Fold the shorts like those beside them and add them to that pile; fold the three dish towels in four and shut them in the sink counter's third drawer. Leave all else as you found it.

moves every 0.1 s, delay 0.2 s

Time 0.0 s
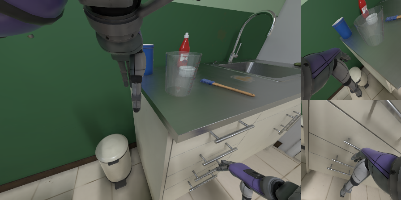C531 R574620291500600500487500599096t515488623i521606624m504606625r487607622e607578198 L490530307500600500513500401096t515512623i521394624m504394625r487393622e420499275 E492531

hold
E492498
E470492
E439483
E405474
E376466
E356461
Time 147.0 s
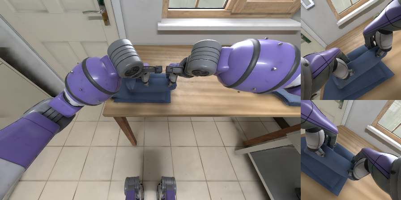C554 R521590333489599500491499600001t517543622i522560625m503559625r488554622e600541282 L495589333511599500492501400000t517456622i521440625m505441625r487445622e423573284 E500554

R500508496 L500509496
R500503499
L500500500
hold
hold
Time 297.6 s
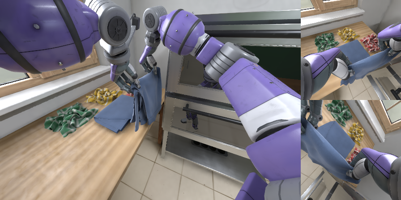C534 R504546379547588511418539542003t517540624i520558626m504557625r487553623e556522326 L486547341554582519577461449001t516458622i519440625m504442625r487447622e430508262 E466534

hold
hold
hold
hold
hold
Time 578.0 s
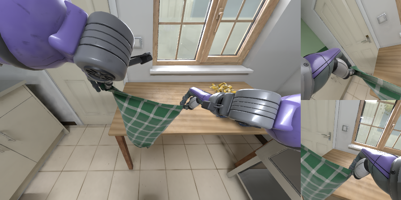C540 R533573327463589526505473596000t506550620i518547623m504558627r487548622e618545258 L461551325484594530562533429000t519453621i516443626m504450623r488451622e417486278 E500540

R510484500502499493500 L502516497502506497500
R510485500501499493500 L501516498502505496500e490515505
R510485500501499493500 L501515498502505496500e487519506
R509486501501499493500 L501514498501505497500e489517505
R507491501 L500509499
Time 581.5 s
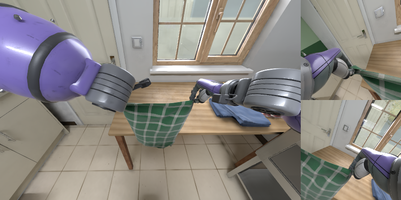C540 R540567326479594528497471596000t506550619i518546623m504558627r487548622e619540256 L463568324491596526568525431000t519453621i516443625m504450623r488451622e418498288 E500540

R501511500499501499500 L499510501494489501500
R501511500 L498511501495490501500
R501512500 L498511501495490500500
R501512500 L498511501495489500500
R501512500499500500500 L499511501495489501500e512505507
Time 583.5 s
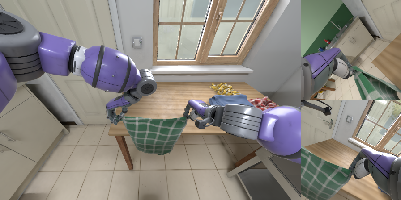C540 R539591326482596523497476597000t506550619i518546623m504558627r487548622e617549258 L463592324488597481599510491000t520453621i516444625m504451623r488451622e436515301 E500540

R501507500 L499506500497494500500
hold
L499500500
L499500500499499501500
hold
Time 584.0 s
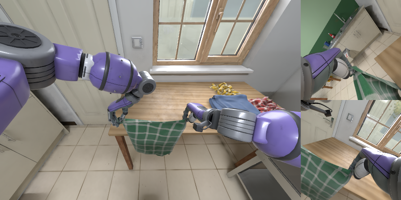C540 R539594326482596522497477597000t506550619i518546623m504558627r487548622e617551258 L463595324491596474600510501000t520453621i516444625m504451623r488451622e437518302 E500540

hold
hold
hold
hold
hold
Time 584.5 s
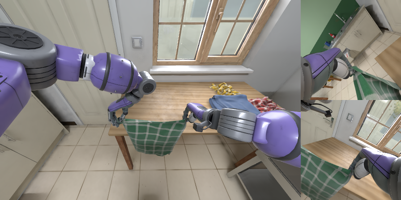C540 R539594326482596522497477597000t506550619i518546623m504558627r487548622e617551257 L463595324490596473599510502000t520453621i516444625m504451623r488451622e437519302 E500540

hold
hold
R501501504 L499499505
R502501508 L500499511
R503500511 L501500514
R503500511 L501500513
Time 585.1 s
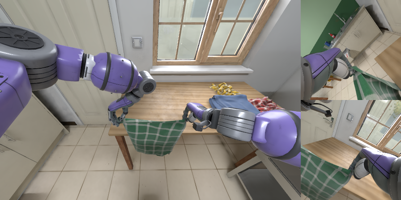C540 R539594327482596522497477597000t506550619i518546623m504558627r487548622e617551258 L463595326490596473599510502000t520453621i516444625m504451623r488451622e438519302 E500540

R503500511 L501499513
R503500511 L501499512
R507500508 L505500510
R510500505 L509500507
R513500504 L511499505
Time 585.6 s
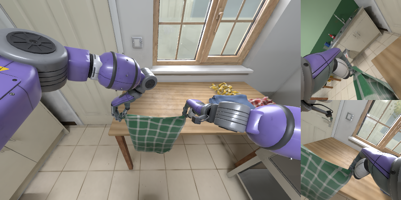C540 R540594332482596522497477597000t506550619i518546623m504558627r487548622e616551259 L465595332490596473599510502000t520453621i516444625m504451623r488451622e442521303 E500540

R514500503 L511499505
R513501503e505492493 L511500505
R513501504 L511500505e515501501
R513500504 L511499505
R514500503 L511498506501500500500
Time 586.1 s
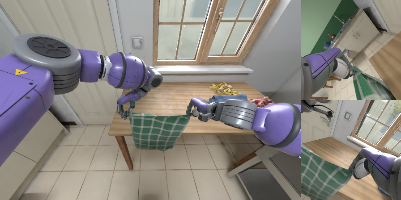C540 R547594334482596522497477597000t506550619i518546623m504558627r487548622e618548256 L471595335490596473599511502000t520453621i516444625m504451623r488451622e449523304 E500540

R514501503 L511500505
R513501503 L511500505
R512501505 L510500506
R511502506 L509501506500500500500
R511502507 L509501506500501500500
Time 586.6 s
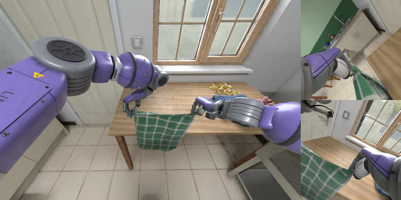C540 R553594336482596522497477597000t506550619i518546623m504558627r487548622e620546252 L477595338490596474599510502000t520453621i516444625m504451623r488451622e456525304 E500540

R511502507 L509500506
R511501506 L509500506e509509499
R511501506 L509501506500501500500e509511500
R511502506 L508501506e511510500
R511502507 L508500505500501501500e512509499
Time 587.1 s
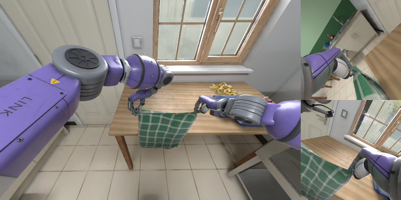C540 R558595339482596522497477597000t506550619i518546623m504558627r487548622e620545251 L482596341490596474600510500000t520453621i516444625m504451623r488451622e462529304 E500540

R511502507 L509500506e513509497
R510502506 L508501505e512509498
R507501504 L505501503500500500500
hold
hold
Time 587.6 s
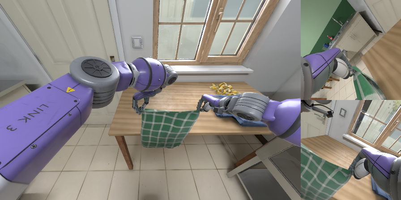C540 R562595342482596522497477597000t506550619i518546623m504558627r487548622e620545251 L486596343489596474599511498000t520453621i516444625m504451623r488451622e467533303 E500540

hold
hold
hold
hold
hold
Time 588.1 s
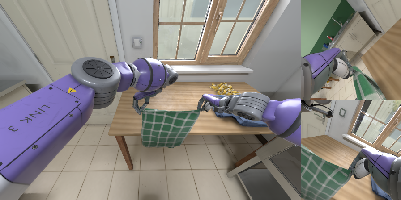C540 R562595343482596522497477597000t506550619i518546623m504558627r487548622e620545251 L487596343490596474599510498000t520453621i516444625m504451623r488451622e467533303 E500540

hold
hold
hold
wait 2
R493500493 L491499494
R486500487 L483498487500499500500
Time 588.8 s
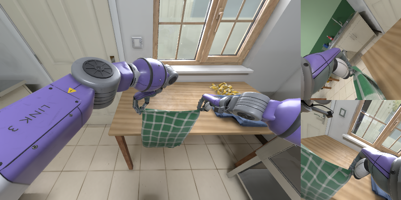C540 R562595343482596522497477597000t506550619i518546623m504558627r487548622e620545251 L487596343490596474599510498000t520453621i516444625m504451623r488451622e467533303 E500540

R482499484 L480497484500498500500e470485503
R481499483 L479497483e474482501
R481499484 L480498483e475485500
R481499484 L480498483499498500500e474489500
R481500484 L480498483
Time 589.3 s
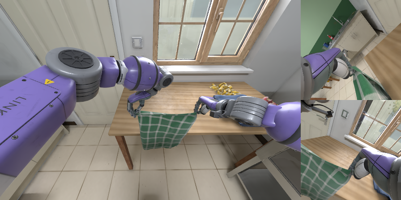C540 R554595336482596522497477597000t506550619i518546623m504558627r487548622e620546252 L479596336490596475599510499000t520453621i516444625m504451623r488451622e453526304 E500540

R480499485 L479497484
R477499490 L476497490500499501500
R473500495 L472499495e479490496
R471501498 L470500499e482486495
R471501498 L470499499499499500500e480488494
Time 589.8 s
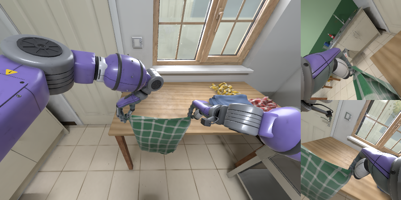C540 R543594329482596522497477597000t506550619i518546623m504558627r487548622e617549257 L467595329490596474599510501000t520453621i516444625m504451623r488451622e440522303 E500540

R472501498 L470499498e478493494
R472500498 L470499499
R471501499 L470500499
R471501499 L470500499
R472500499e478508524 L470499499
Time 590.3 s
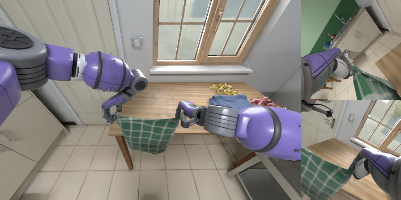C540 R528594329482596522497477597000t506550619i518546623m504558627r487548622e608556270 L452595329491596474599510502000t520453621i516444625m504451623r488451622e429518300 E500540

R471500498e476507525 L469499498
R471500498e475508522 L470499498
R471500498e474508520 L470499499
R471501498 L470499499
R472501499 L471500499
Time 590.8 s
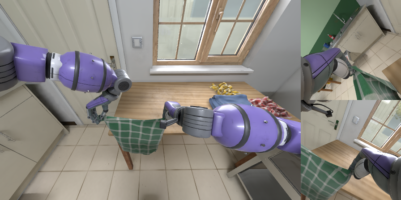C540 R513594328482596522497477597000t506550619i518546623m504558627r487548622e596560282 L437595328491596474599510502000t520453621i516444625m504451623r488451622e418517295 E500540

R477500503 L475499504
R481500507 L480500508
R484500509 L483500509
R484500510 L483500509
R484500510 L483499510
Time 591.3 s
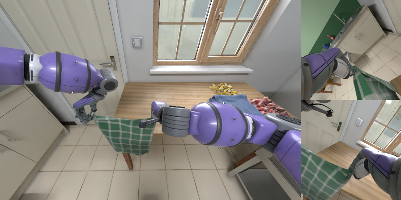C540 R500594329482596522497477597000t506550619i518546623m504558627r487548622e584563289 L425595329491596473599510501000t520453621i516444625m504451623r488451622e411517292 E500540

R486501510 L484499510
R491501512e491497506 L489500513
R497501515 L495501515
R500501516 L499501517
R500502516500500500500 L499501517
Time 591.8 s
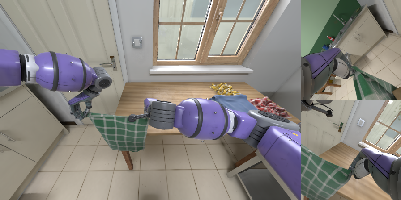C540 R494594335482596522497477597000t506550619i518546623m504558627r487548622e578563292 L418595335491596473599510502000t520453621i516444625m504451623r488451622e411519292 E500540

R500502516 L499501517
R500502517 L499501516
R500502517 L499501517
R500502516 L499501516
R501501510 L499501510
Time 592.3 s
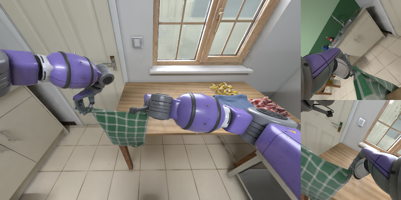C540 R493595344482596522497477597000t506550619i518546623m504558627r487548622e577562293 L418596344491596473599510502000t520453621i516444625m504451623r488451622e417522296 E500540

hold
hold
hold
hold
hold
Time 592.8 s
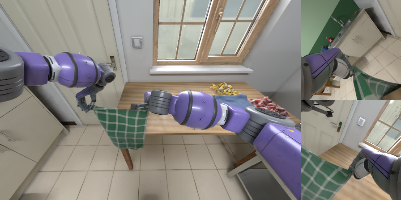C540 R493595347482596522497477597000t506550619i518546623m504558627r487548622e576562293 L418596347490596473599510501000t520453621i516444625m504451623r488451622e419523297 E500540

hold
hold
hold
hold
hold
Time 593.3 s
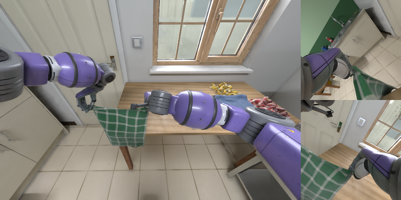C540 R493595347482596522497477597000t506550619i518546623m504558627r487548622e576562293 L418596347490596473599510501000t520453621i516444625m504451623r488451622e419523297 E500540

hold
hold
hold
hold
hold
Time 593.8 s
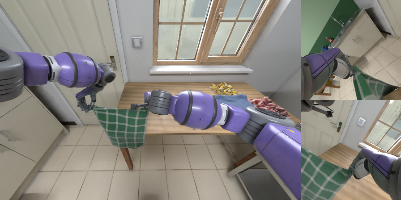C540 R493595347482596522497477597000t506550619i518546623m504558627r487548622e576562293 L418596347490596473599510501000t520453621i516444625m504451623r488451622e419523297 E500540

hold
hold
hold
hold
hold
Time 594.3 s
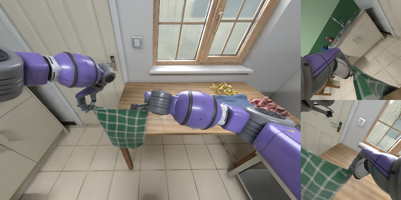C540 R493595347482596522497477597000t506550619i518546623m504558627r487548622e576562293 L418596347490596473599510501000t520453621i516444625m504451623r488451622e419523297 E500540

hold
hold
hold
hold
hold
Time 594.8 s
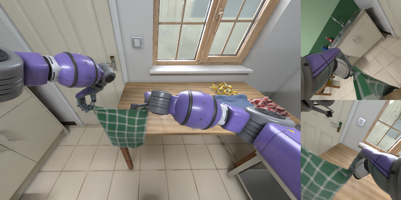C540 R493595347482596522497477597000t506550619i518546623m504558627r487548622e576562293 L418596347490596473599510501000t520453621i516444625m504451623r488451622e419523297 E500540

hold
hold
hold
hold
hold
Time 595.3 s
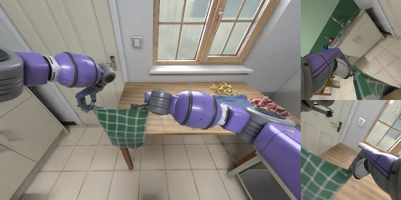C540 R493595347482596522497477597000t506550619i518546623m504558627r487548622e576562293 L418596347490596473599510501000t520453621i516444625m504451623r488451622e419523297 E500540

hold
R510502501e509496497 L508501502
R520503502 L518502503
R525503503 L524502504
R526504503 L525502503
R525504504 L523502503
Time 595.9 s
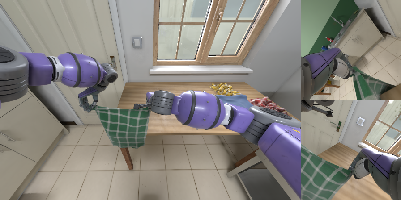C540 R498596348482596522497477597000t506550619i518546623m504558627r487548622e582561291 L423597348491596473599510501000t520453621i516444625m504451623r488451622e423524299 E500540

R524504504 L522503503e518502506
R524503503 L523503504
R524503503 L524502504
R524503503e518494489 L523503503
R523504502e517494489 L521503502500500500500
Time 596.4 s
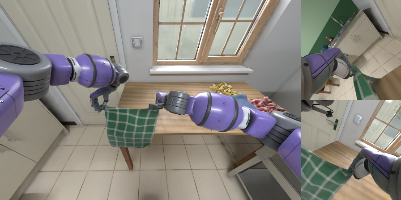C540 R512598350482596522497477597000t506550619i518546623m504558627r487548622e591561285 L436599350490596473599510502000t520453621i516444625m504451623r488451622e432526302 E500540

R522503501e516495488 L520503501
R522504501 L520502501500501500500
R522503502 L521502502
R522504501 L521503502
R522504501 L520503501500500500500
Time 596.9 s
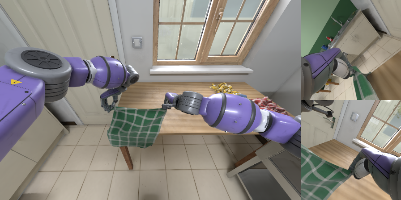C540 R522599351482596522497477597000t506550619i518546623m504558627r487548622e599558279 L446600351490596474599510500000t519453621i516444625m504451623r488451622e441529304 E500540

R522504501 L520503501500501500500
R522503501 L520502501
R522503501 L521502501
R522504502 L521503501
R521504502 L519503502500501500500
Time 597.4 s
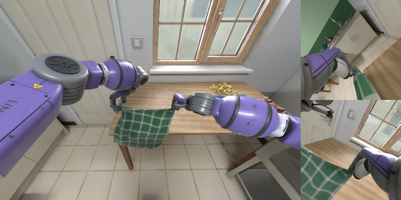C540 R533601351482596522497477597000t506550619i518546623m504558627r487548622e606557273 L457602351490596474599510499000t519453621i516444625m504451623r488451622e450533305 E500540

R514502501 L512502501
R506501500 L504500500
hold
hold
hold
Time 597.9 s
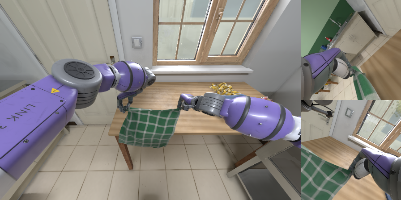C540 R539602352482596522497477597000t506550619i518546623m504558627r487548622e608556270 L464603352490596474599510498000t519453621i516444625m504451623r488451622e455535305 E500540

hold
hold
hold
hold
hold
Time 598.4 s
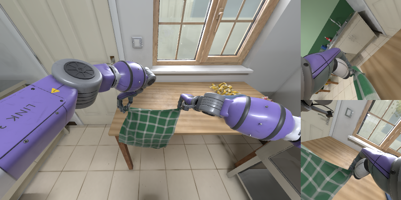C540 R539602352482596522497477597000t506550619i518546623m504558627r487548622e608556270 L464603352490596474599510498000t520453621i516444625m504451623r488451622e455535305 E500540

hold
hold
hold
hold
B504500500
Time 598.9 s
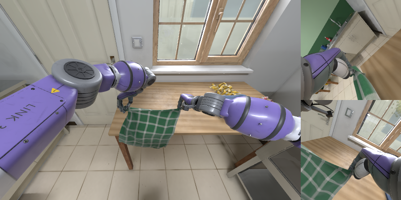C540 R539602352482596522497477597000t506550619i518546623m504558627r487548622e608556270 L464603352490596474599510498000t520453621i516444625m504451623r488451622e455535305 E500540

B513500500
B526501500
B540501501
B551501501
B559502501
B563502500
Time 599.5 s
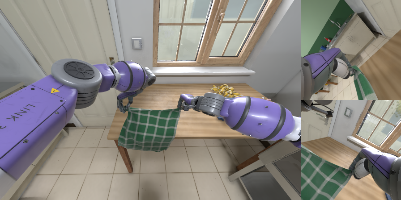C540 R539602352482596522497477597000t506550619i518546623m504558627r487548622e608556270 L464603352490596474599510498000t520453621i516444625m504451623r488451622e455535305 E500540

B565502500
B562501501
B559501501
B551501501
B540501500
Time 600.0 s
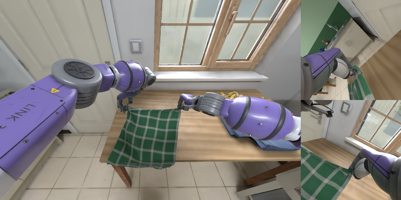C540 R539602352482596522497477597000t506550619i518546623m504558627r487548622e608556273 L464603352490596474599510498000t520453621i516444625m504451623r488451622e455534308 E500540

B529501500
B516501500
hold
hold
hold
